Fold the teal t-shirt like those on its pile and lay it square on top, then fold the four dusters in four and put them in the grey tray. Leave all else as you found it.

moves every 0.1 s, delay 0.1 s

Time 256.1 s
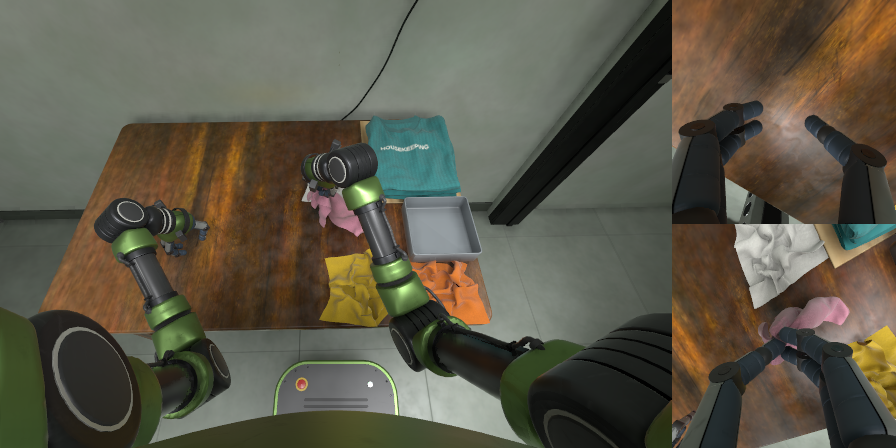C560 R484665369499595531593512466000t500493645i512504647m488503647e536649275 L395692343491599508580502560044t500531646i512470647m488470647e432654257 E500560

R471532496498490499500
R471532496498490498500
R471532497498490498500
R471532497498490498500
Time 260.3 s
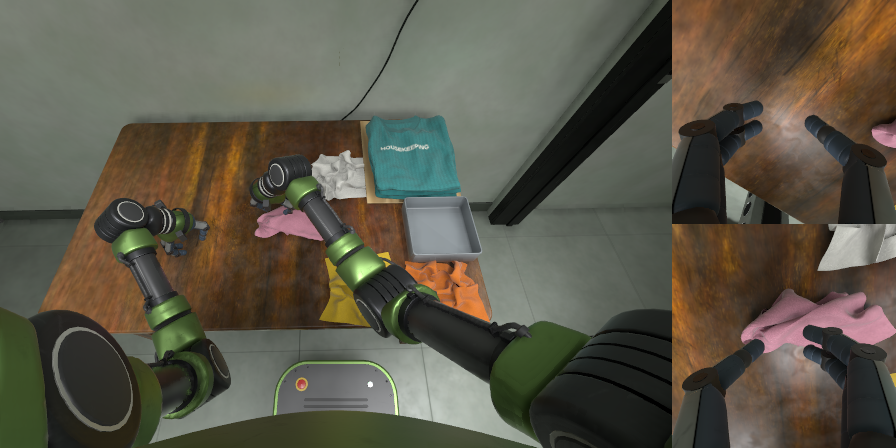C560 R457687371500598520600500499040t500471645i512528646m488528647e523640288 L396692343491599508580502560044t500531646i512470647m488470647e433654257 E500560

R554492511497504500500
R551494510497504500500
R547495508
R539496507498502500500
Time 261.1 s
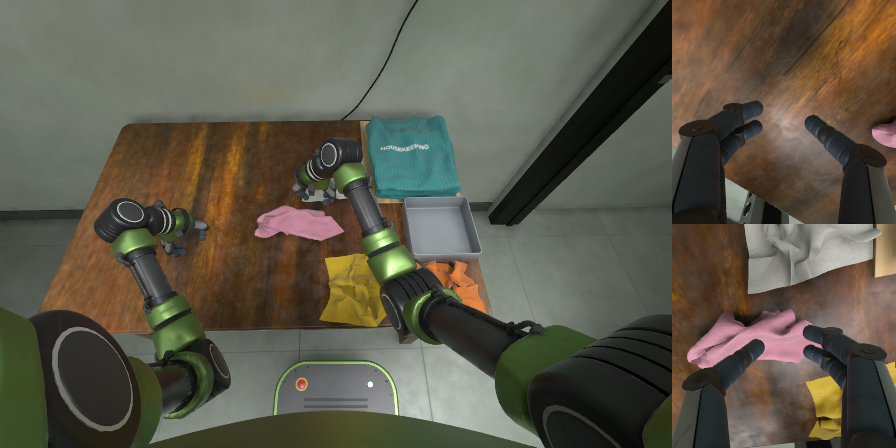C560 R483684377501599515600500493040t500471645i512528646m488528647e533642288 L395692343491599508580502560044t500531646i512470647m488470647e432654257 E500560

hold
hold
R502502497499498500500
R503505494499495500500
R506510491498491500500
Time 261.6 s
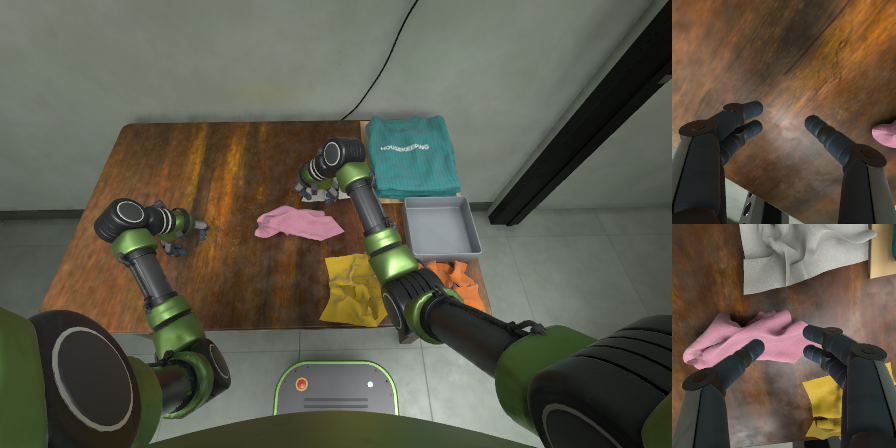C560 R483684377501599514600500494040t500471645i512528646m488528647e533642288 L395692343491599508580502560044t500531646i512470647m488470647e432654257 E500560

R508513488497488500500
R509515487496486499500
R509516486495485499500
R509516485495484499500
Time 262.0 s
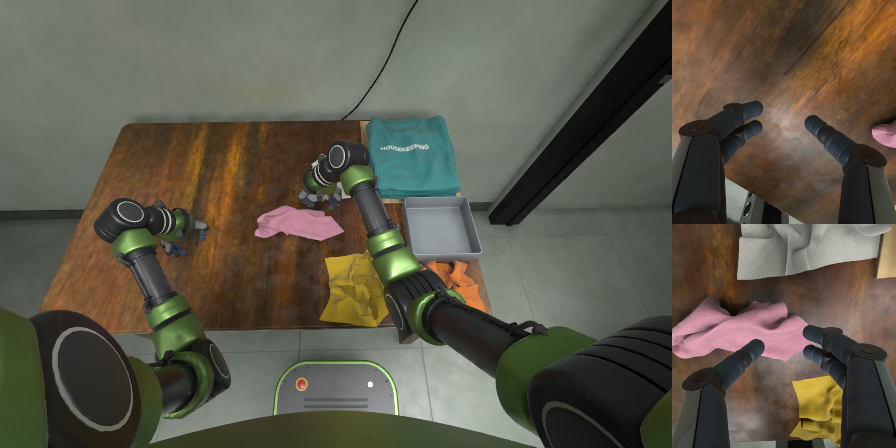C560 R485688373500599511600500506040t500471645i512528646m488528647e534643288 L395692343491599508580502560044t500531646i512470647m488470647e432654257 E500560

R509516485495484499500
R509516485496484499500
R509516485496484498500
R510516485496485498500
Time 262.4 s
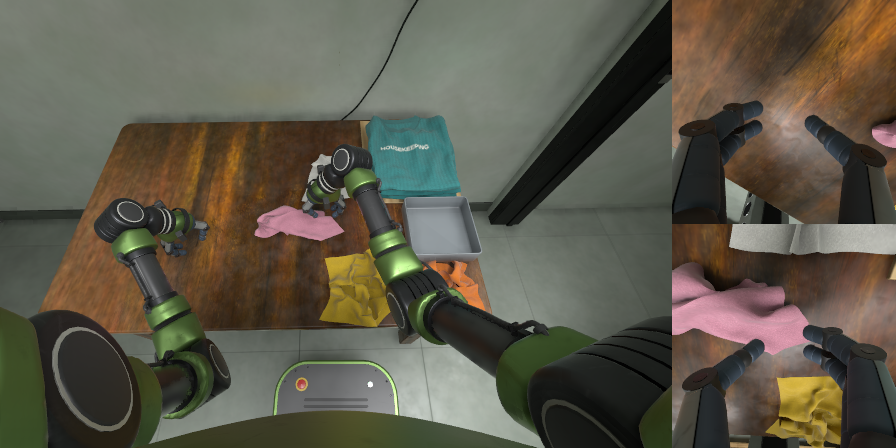C560 R488695368500600506597499526040t500471645i512528646m488528647e535643288 L395692343491599508580502560044t500531646i512470647m488470647e432654257 E500560

R509516486496485498500
R508514488496487498500
R506511490497489499500
hold
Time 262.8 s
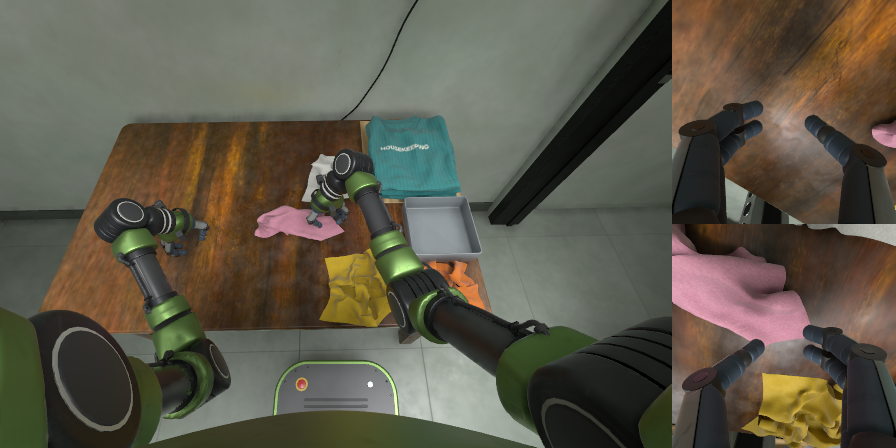C560 R491699365501600502592498539040t500471645i512528646m488528647e535643289 L395692343491599508580502560044t500531646i512470647m488470647e432654257 E500560

hold
hold
hold
hold
R501505499
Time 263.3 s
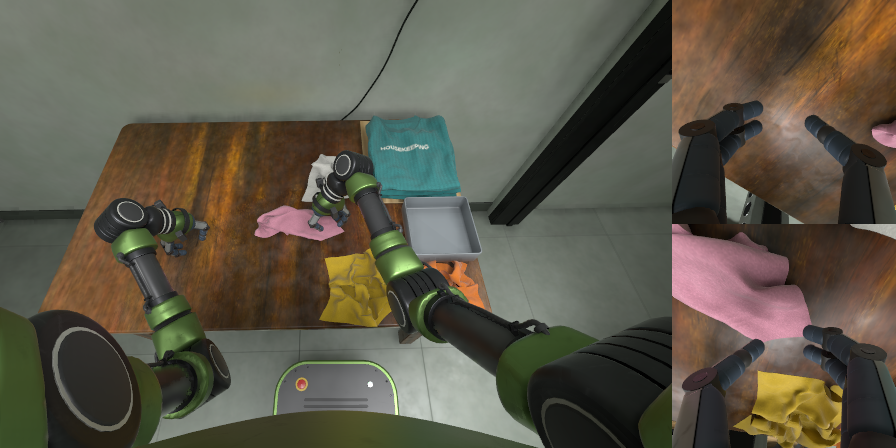C560 R491700364501600501591498543040t500471645i512528646m488528647e535643289 L395692343491599508580502560044t500531646i512470647m488470647e432654257 E500560

R501512499
R501519499
R501523499
R501523499
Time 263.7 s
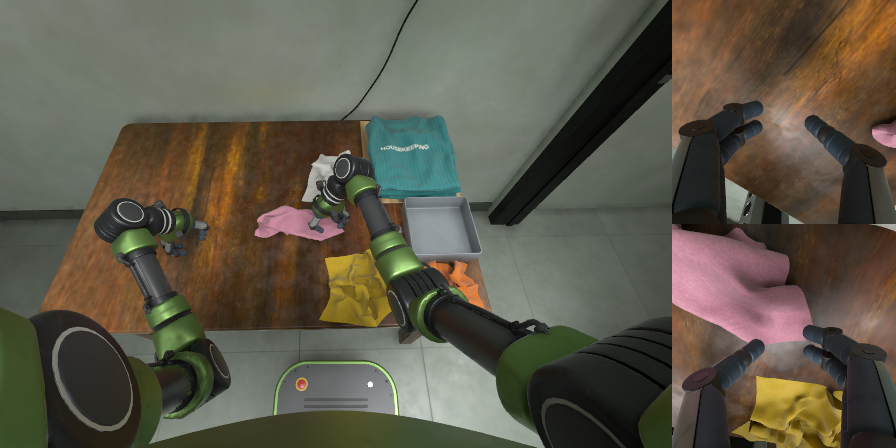C560 R491705364501600501591498542040t500471645i512528646m488528647e535642289 L395692343491599508580502560044t500531646i512470647m488470647e432654257 E500560

R501520499
R501514499
hold
hold
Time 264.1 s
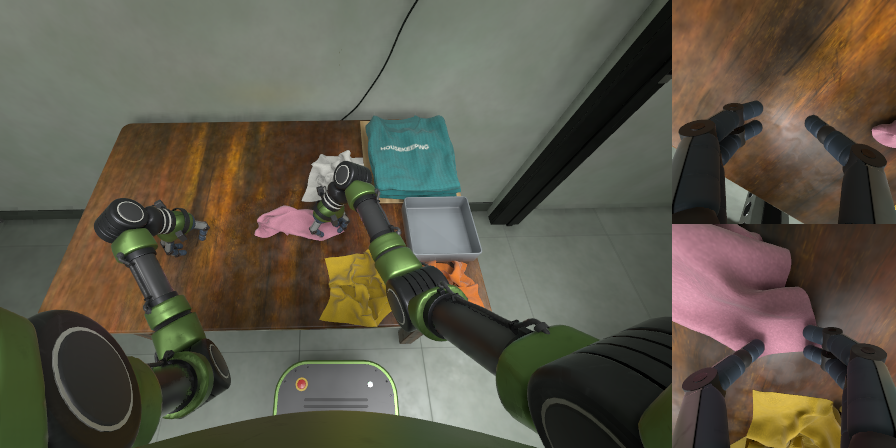C560 R491710364501600501591499542040t500471645i512528646m488528647e535642290 L395692343491599508580502560044t500531646i512470647m488470647e432654257 E500560

hold
hold
R500501498500500499500t500504500i500496500m500496500
R499501498i500495500m500495500
R497501497t500504500
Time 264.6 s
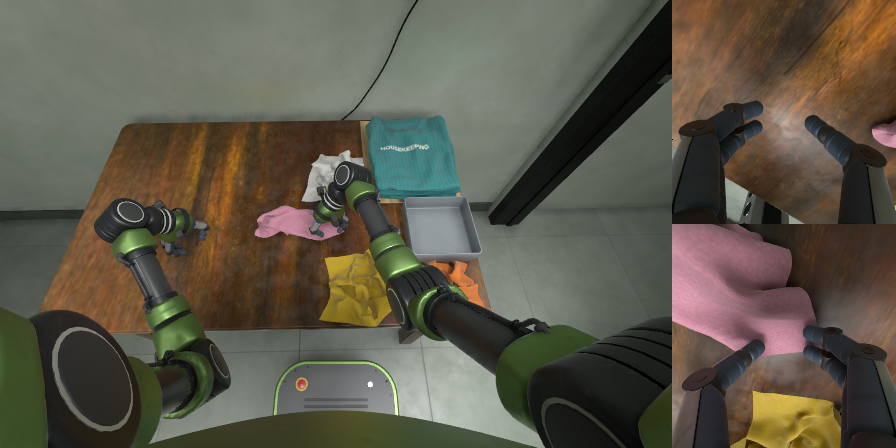C560 R491710364501600501590499543039t500471645i512527646m488527647e535642290 L395692344491599508580502560044t500531646i512470647m488470647e432654257 E500560

R497501497t500504500i500495500m500495500
R497501497t500504500i500495500m500495500
R497501497t500504500m500495500
R497501497t500503501i500495500m500495500
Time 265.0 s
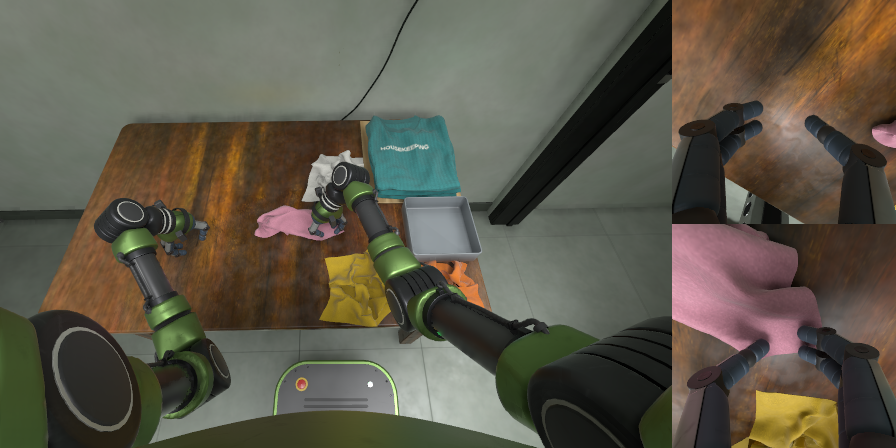C560 R490710363502600501590498543027t500477645i512521646m488521647e535642290 L395692344491599508580502560044t500531646i512470647m488470647e432654257 E500560

R497501497t500503501i500495500m500495500
R497501497t500503501m500495500
R497501497t500504500i500495500m500495500
R497501497t500504500i500495500m500495500
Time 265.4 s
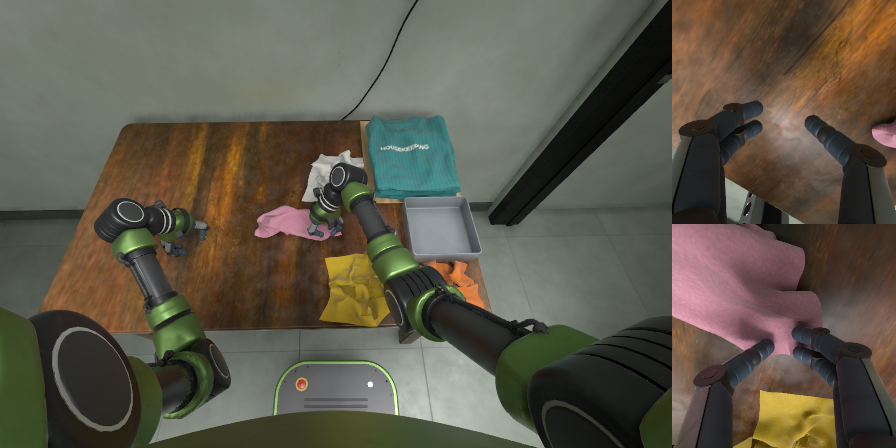C560 R488710363502600501590498543016t500483645i512516646m488515647e534642290 L395692344491599508580502560044t500531646i512470647m488470647e432654257 E500560

R497501497t500504500i500495500m500495500
R497501497t500503501i500495500m500495500
R497501496t500503501i500495500m500495500
Rt500503501i500495500m500495500
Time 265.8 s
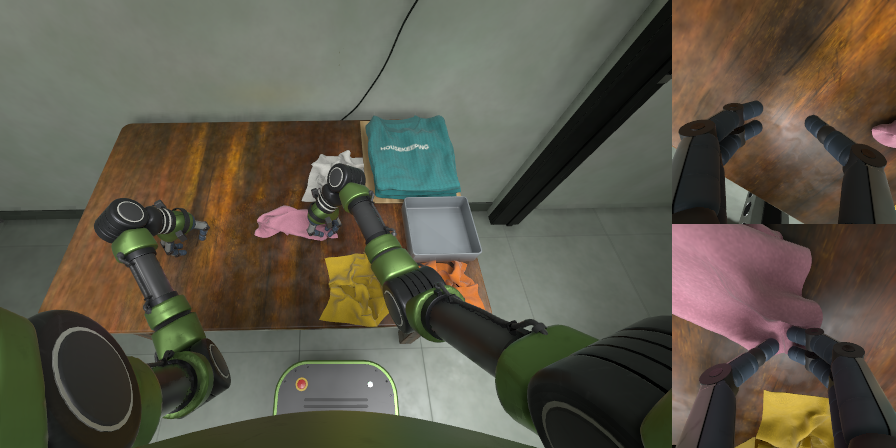C560 R487710362502600501590498543007t500487645i512511646m488510647e534642289 L395692344491599508580502560044t500531646i512470647m488470647e432654257 E500560

Rt500504500i500495500m500495500
Rt500504500i500495500m500495500
Rt500504500i500495500m500494500
Rt500505500i500495500
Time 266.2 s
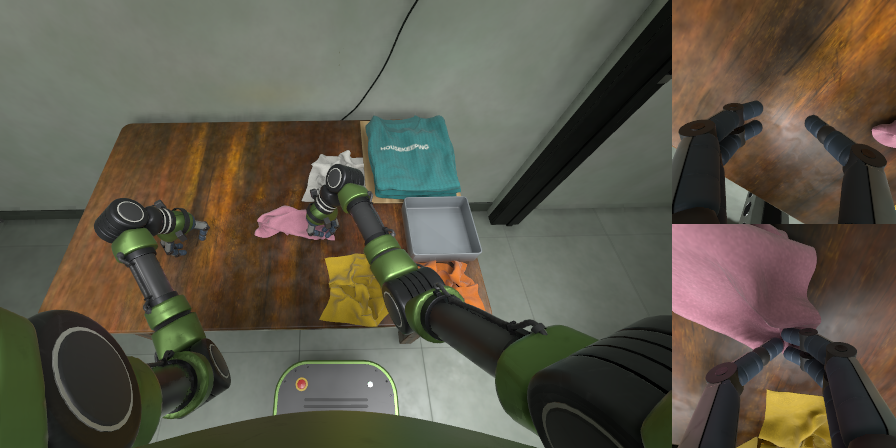C560 R487710362502600501590498543000t500491646i512506647m488506647e534642289 L395692344491599508580502560044t500531646i512470647m488470647e432654257 E500560

Rt500503499i500497499m500496498
Rt500508496i500493497m500492496
Rt500513494i500490495m500489495
Rt500513494i500490495m500489495
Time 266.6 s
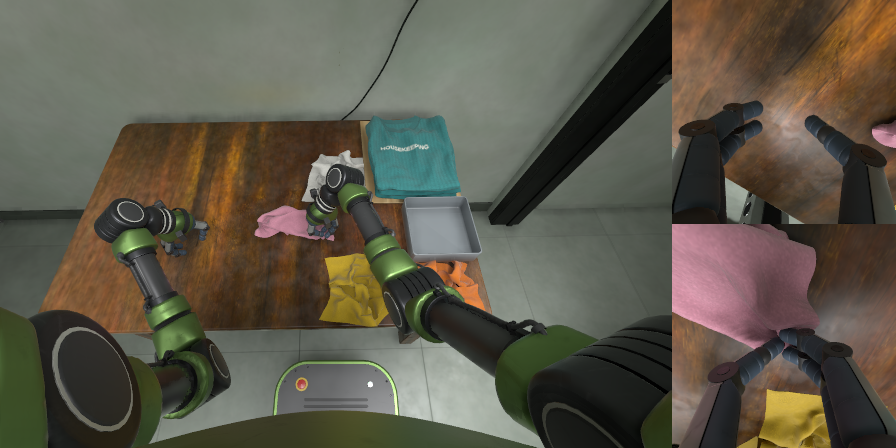C560 R487710362502600501590498543000t500492645i512503647m488504647e534642289 L395692344491599508580502560044t500531646i512470647m488470647e432654257 E500560

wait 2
R502498498i500491496
R502493498
R503486498501501501500
R503478499502502501500
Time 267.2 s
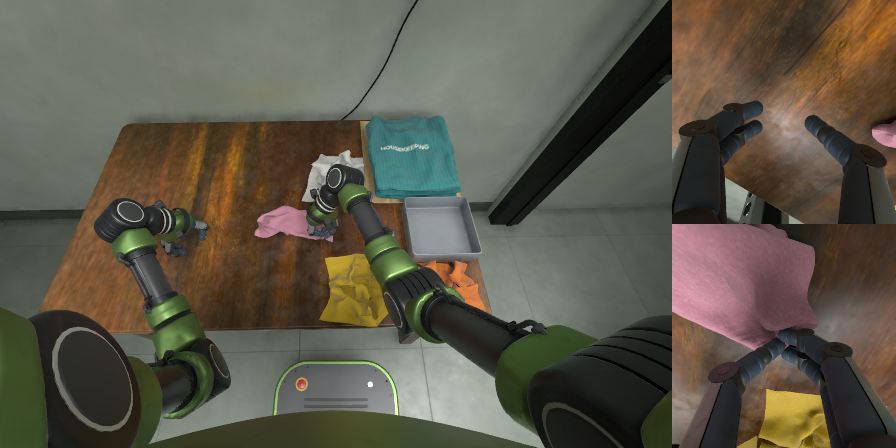C560 R487710361502600501590498543000t500492645i512503647m488503647e534642289 L395692344491599508580502560044t500531646i512470647m488470647e432654257 E500560

R505472499503503501500
R507468499503504501500
R512467498503504502500
R517468499503505502500
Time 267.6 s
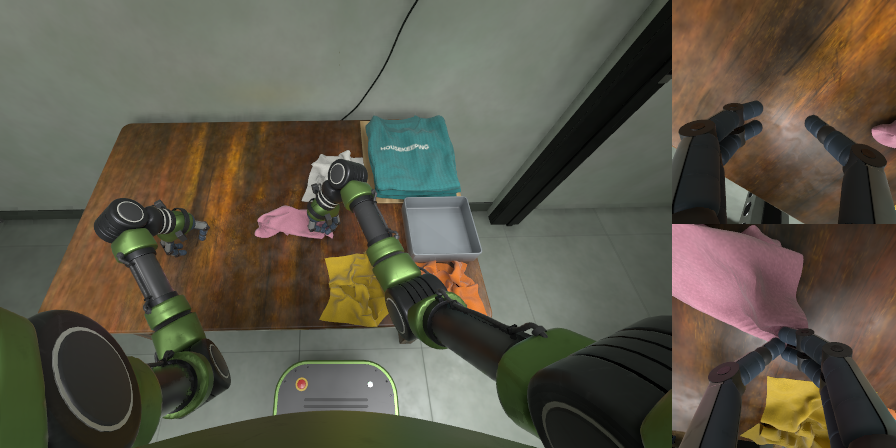C560 R488701361501600504592498540000t500492645i512503647m488503647e536645285 L395692343491599508580502560044t500531646i512470647m488470647e432654257 E500560

R523469499504506502500
R527471498504507502500
R530471497505508503500
R533472497505509503500
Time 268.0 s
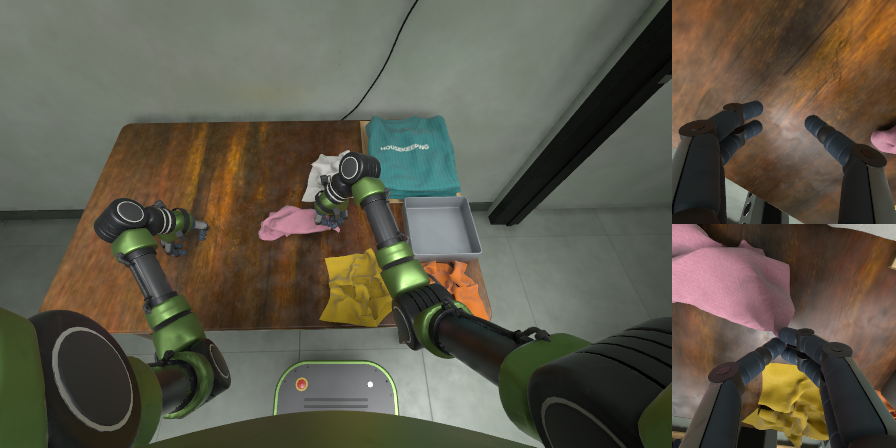C560 R495691361499600508594499533000t500492645i512503647m488503647e540647280 L395692343491599508580502560044t500531646i512470647m488470647e432654257 E500560

R533471497505509503500
R531471498505509502500
R529470497506510503500
R526469497506511503500
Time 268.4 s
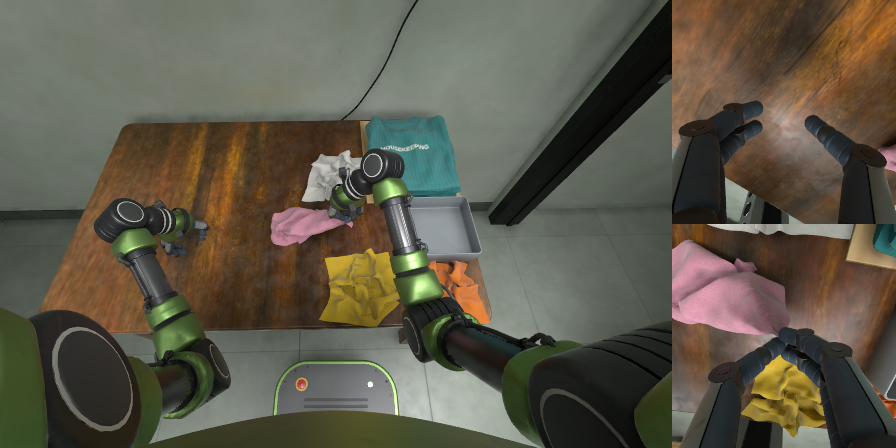C560 R504684361497599513597500525000t500492645i512503647m488503647e543649277 L395692343491599508580502560044t500531646i512470647m488470647e432654257 E500560

R526469496507512503500
R524468496507512503500
R523469496507512503500
R520471496507511503500
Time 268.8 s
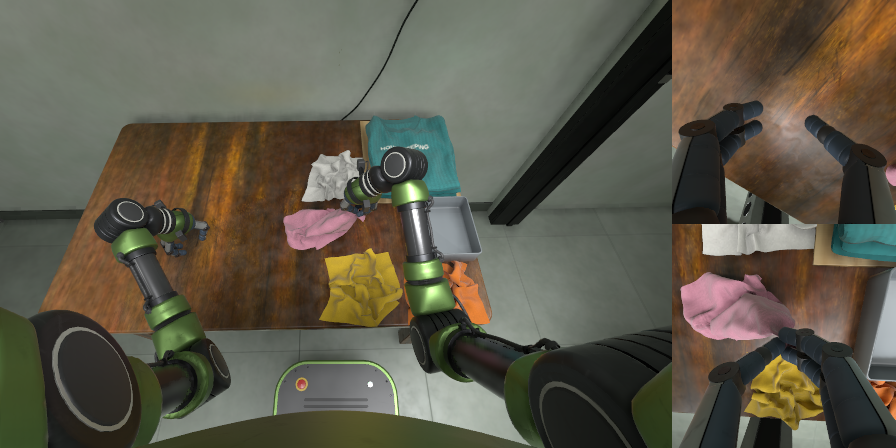C560 R512673360495598522599502511000t500493645i512503647m488503647e547652271 L395692343491599508580502560044t500531646i512470647m488470647e432654257 E500560

R517476497506510502500
R513481497505508502500
R509486498503506501500
hold
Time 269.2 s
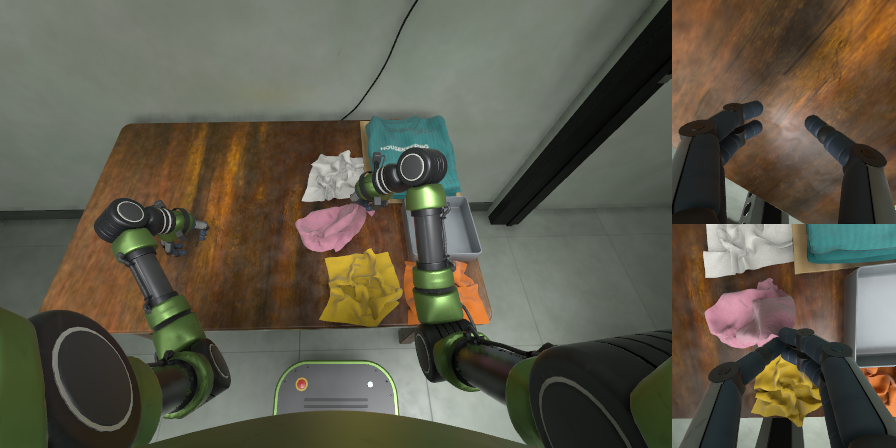C560 R517665360495596528600505501000t500493645i512503647m488503647e548652268 L395692344491599508580502560044t500531646i512470647m488470647e432654257 E500560

hold
hold
hold
R498495500501501500500
R496490501502501501500t500511495
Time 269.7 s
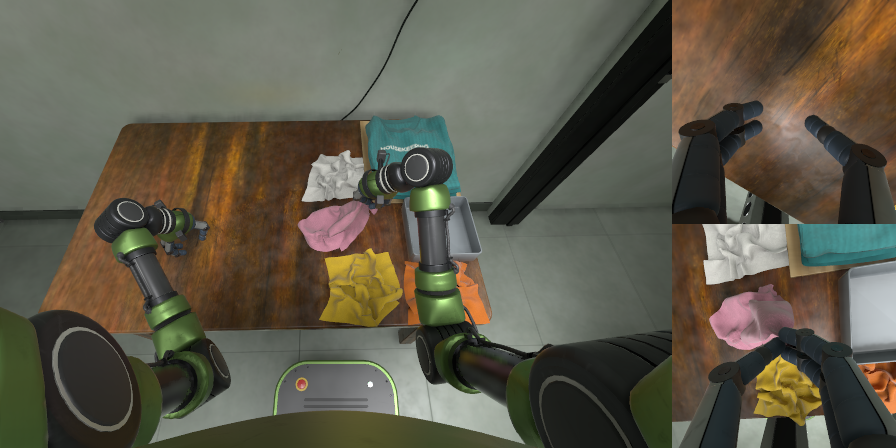C560 R518664360496596529600505499000t500493645i512503647m488503647e548652268 L395692344491599508580502560044t500531646i512470647m488470647e432654257 E500560

R492483502503502501500m500491496
R489478503503503502500t500510496i500492497
R486472505504504502500
R484468506504505502500
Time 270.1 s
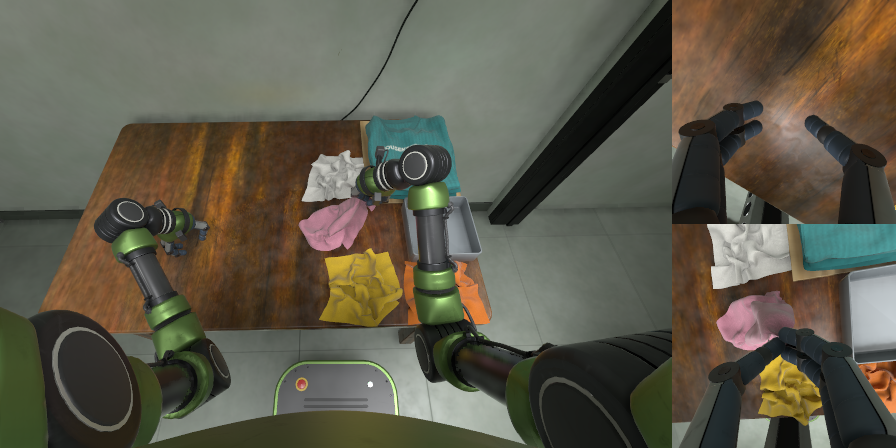C560 R516659361495595532600506497000t500493645i512503647m488503647e547652270 L395692344491599508580502560044t500531646i512470647m488470647e432654257 E500560

R482466506505504502500
R482466506505504502500
R481465506505502502500
R481466506504502501500
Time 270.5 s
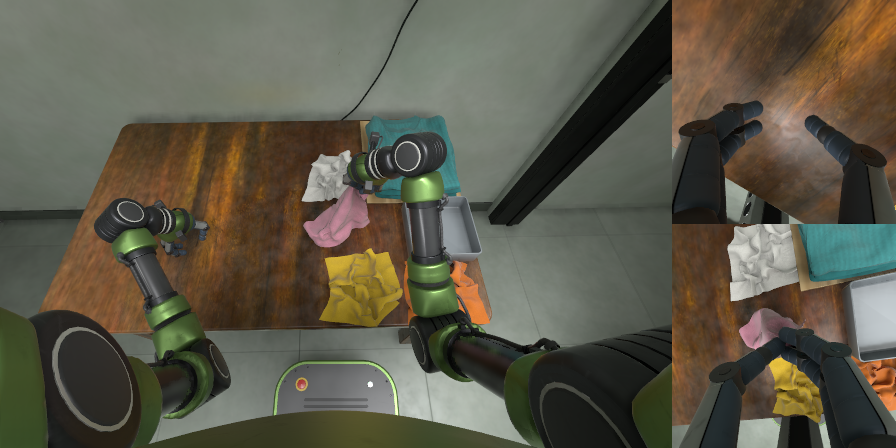C560 R511650363495593536599508493000t500493645i512503647m488503647e545651273 L395692344491599508580502560044t500531646i512470647m488470647e432654257 E500560

R480466506504501501500
R479467506504500501500
R479466506504500501500
R479466506504499501500m500492496
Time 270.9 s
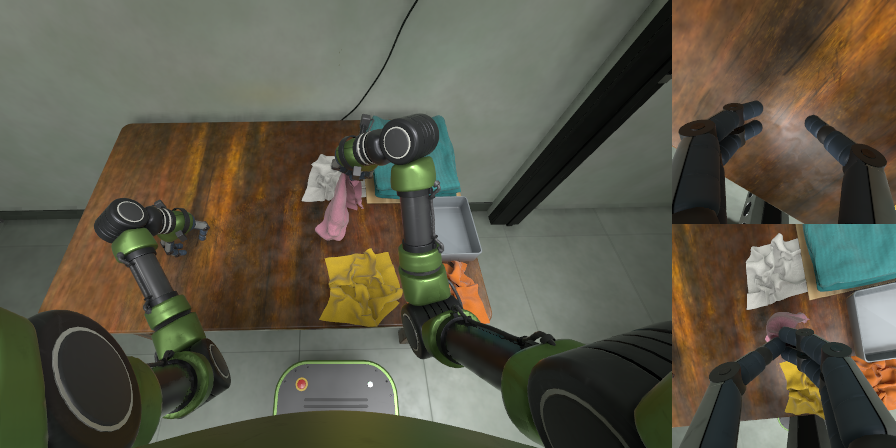C560 R504638365495591541599510492000t500493645i512503647m488503647e541647281 L395692344491599508580502560044t500531646i512470647m488470647e432654257 E500560

R478467506504499501500
R479468506504500501500
R479470505504500500500
R481473504503500500500
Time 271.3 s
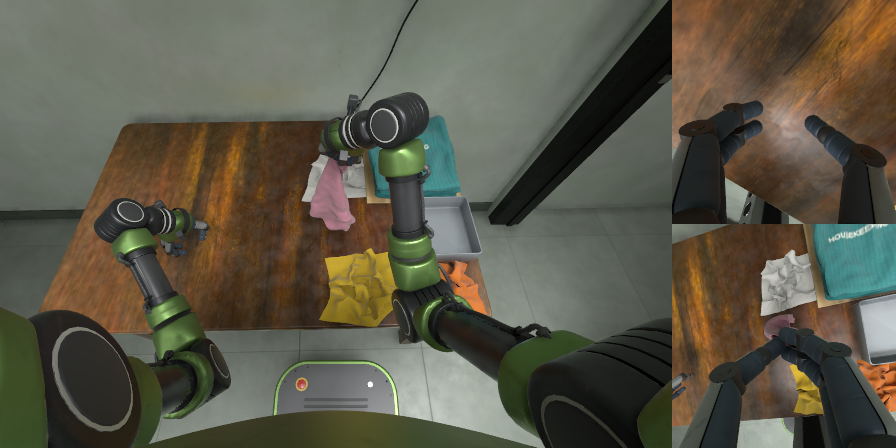C560 R497628368494589544599511493000t500493645i512503647m488503647e536643288 L395692343491599508580502560044t500531646i512470647m488470647e432654257 E500560

R484478503
R488482503502500500500
R493488501
hold
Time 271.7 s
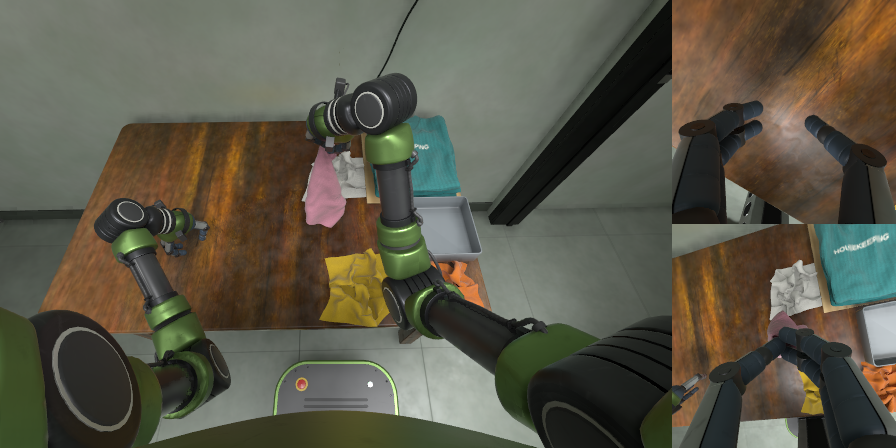C560 R492622369494588546599510493000t500493645i512503647m488503647e533641291 L395692343491599508580502560044t500531646i512470647m488470647e432654257 E500560

hold
R501499499
hold
hold
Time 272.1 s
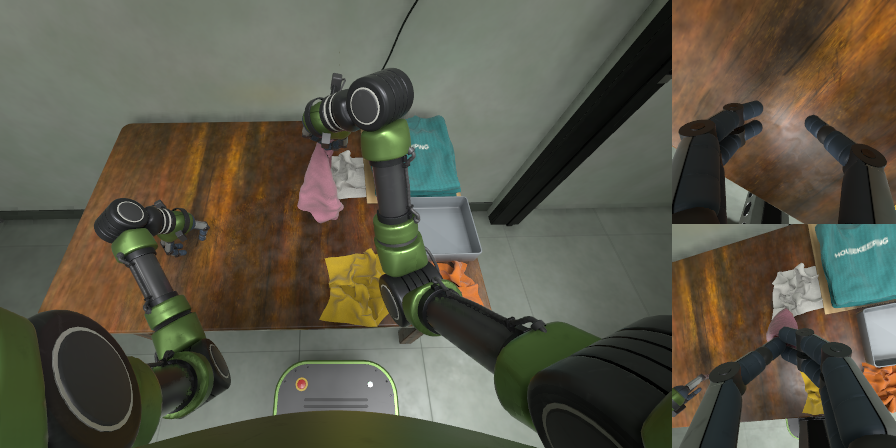C560 R491620369494588547599510493000t500493645i512503647m488503647e532640292 L395692343491599508580502560044t500531646i512470647m488470647e432654257 E500560

hold
hold
hold
hold
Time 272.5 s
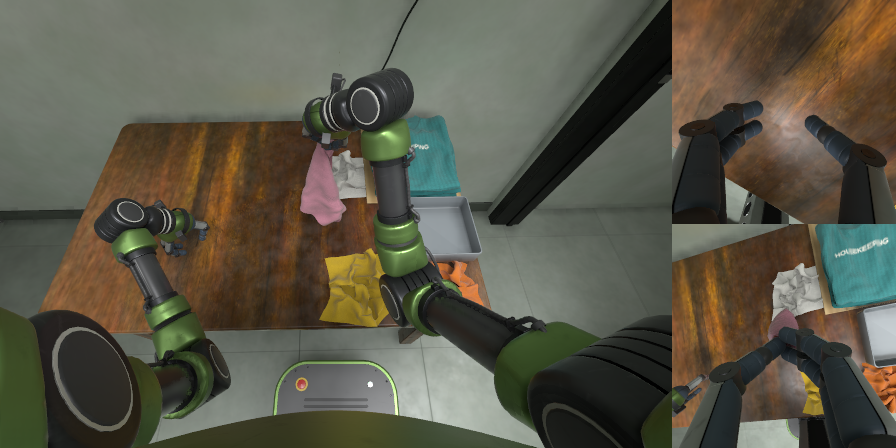C560 R491620369494588547599510493000t500493645i512503647m488503647e532640292 L395692343491599508580502560044t500531646i512470647m488470647e432654257 E500560

hold
hold
hold
L504497506501501501500t500498500i500502500m500502500
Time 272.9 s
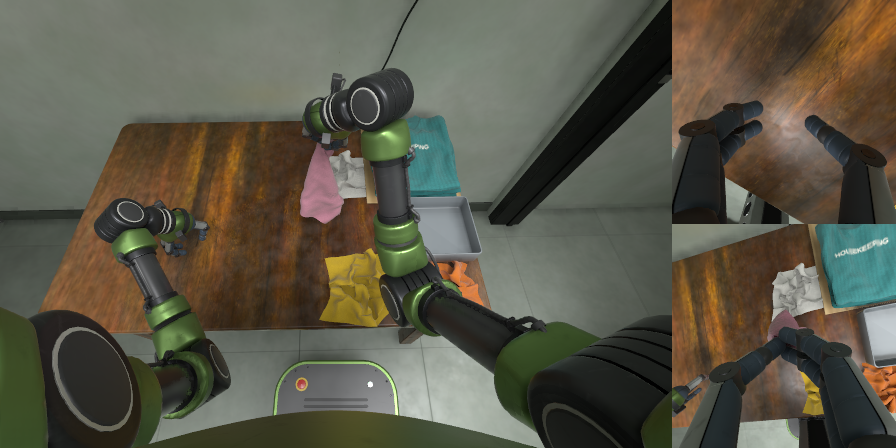C560 R491620369494588547599510493000t500493645i512503647m488503647e532640292 L395692343491599508580502560044t500531646i512470647m488470647e432654257 E500560

L507495514502502502500t500497499m500503499
L513492525504504503500t500493498i500505499m500505499
L517490533505505503500t500499500i500501500m500501500
L523488539506506503500
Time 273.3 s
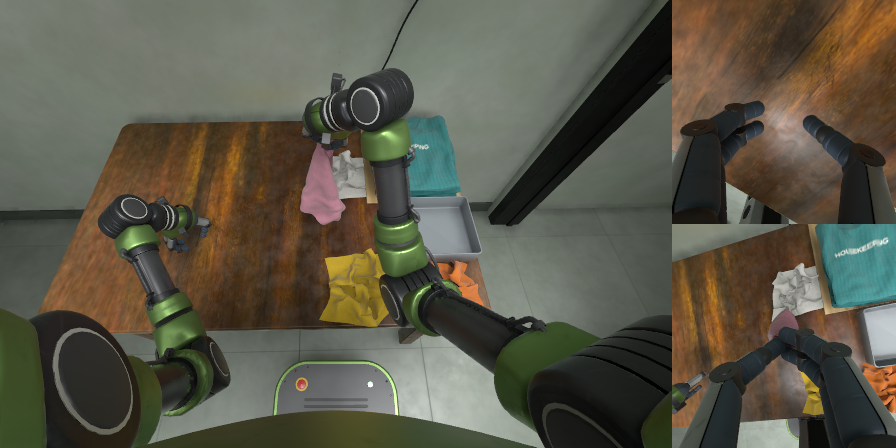C560 R491620369494588547599510493000t500493645i512503647m488503647e532640292 L397691347490599510581502559038t500528645i512472646m488472646e432654259 E500560

L527487543507506503500t500503501
L531486544506505502500
L533487543506504502500
L535487541504503501500
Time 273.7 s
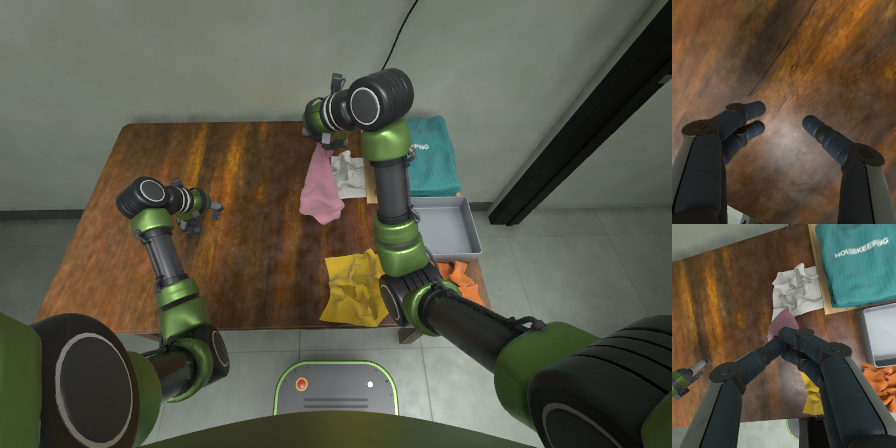C560 R491620369494588547599510493000t500493645i512503647m488503647e532640292 L404687360487598517584501554039t500529646i512473646m488472647e431653265 E500560

L536488538503503500500
L539488536502502499500
L541489534502501499500
L544489532502500498500
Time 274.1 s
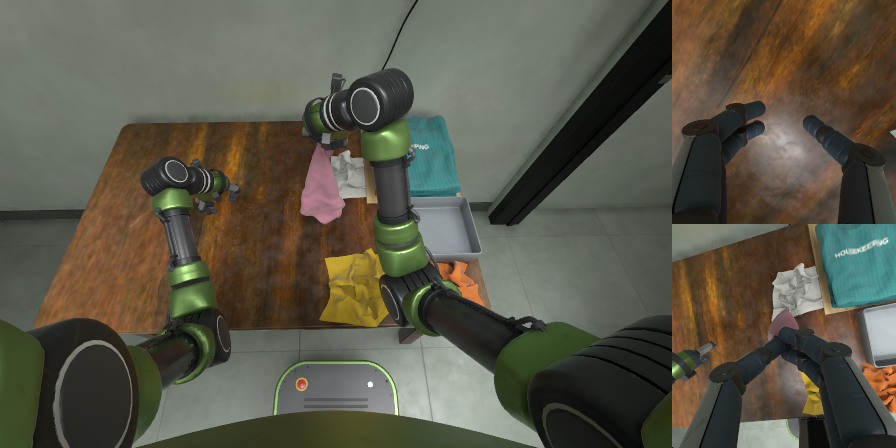C560 R491620369494588547599510493000t500493645i512503647m488503647e532640292 L417683375488597521586500551039t500529646i512473646m488472647e433650274 E500560

L546490530502500498500
L547491527502501498500
L544492524502501498500
L538493518
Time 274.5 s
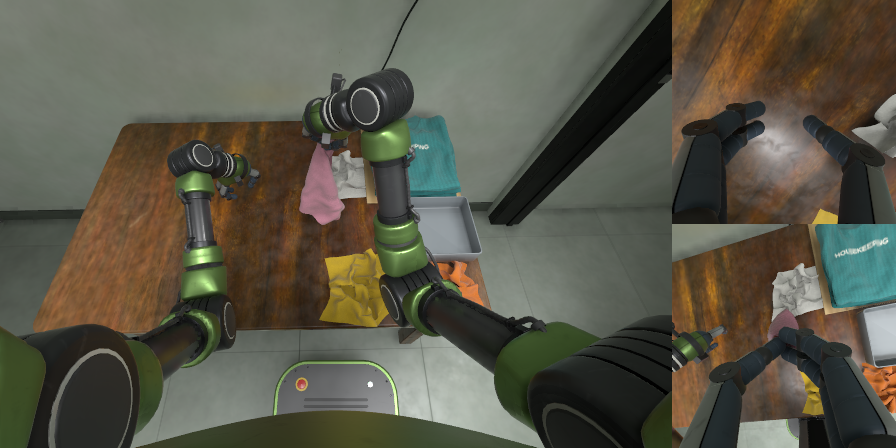C560 R491620369494588547599510493000t500493645i512503647m488503647e532640291 L431681384489597522586498551039t500529646i512473646m488472647e436648281 E500560

L531494513501501498500
L520496507
hold
hold
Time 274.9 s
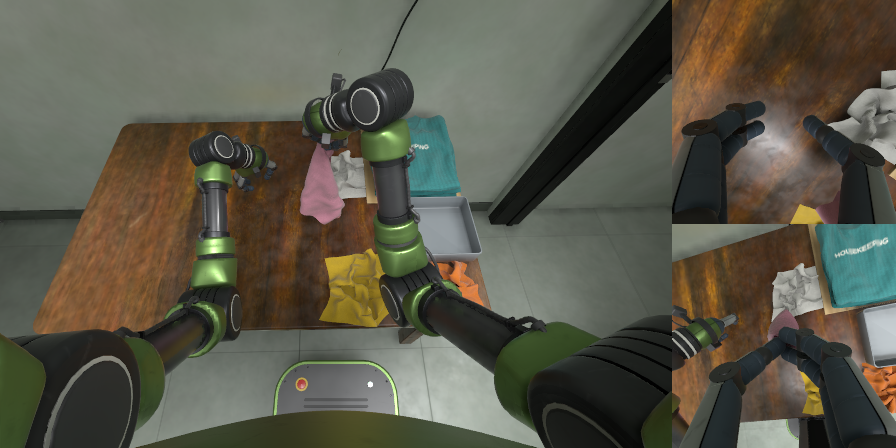C560 R491620369494588547599510493000t500493645i512503647m488503647e532640291 L439679388491597523587496550039t500529646i512473646m488472647e437647283 E500560

hold
L501499499
hold
hold
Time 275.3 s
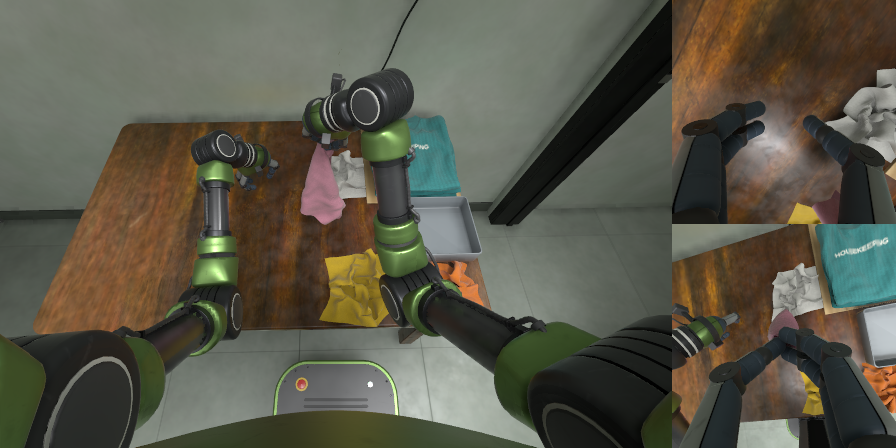C560 R491620369494588547599510493000t500493645i512503647m488503647e532640291 L440679389492597523587496550039t500529646i512473646m488472647e437647283 E500560

hold
hold
hold
R497499497500502501500 L495500499
R493499494499504501500 L488500498500499500500
